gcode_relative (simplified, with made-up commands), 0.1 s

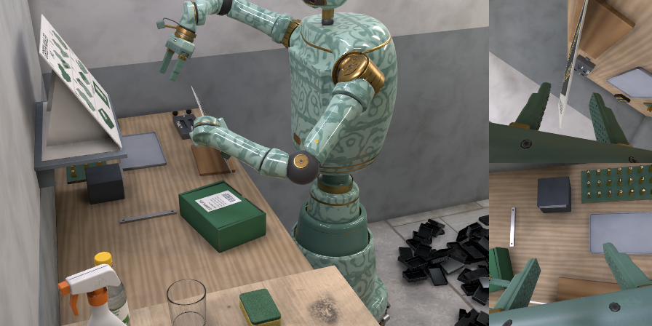R 544 -162 351, 49 11 -86, 22 -98 0, 80. L 445 1 192, -24 -87 -43, 92 -7 -38, 50. Base. Camera 783 1590 917, -24 -86 -46, -96 28 -2

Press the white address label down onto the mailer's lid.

T2 G91 G1 X-3.8 Y-11.9 Z-6.2
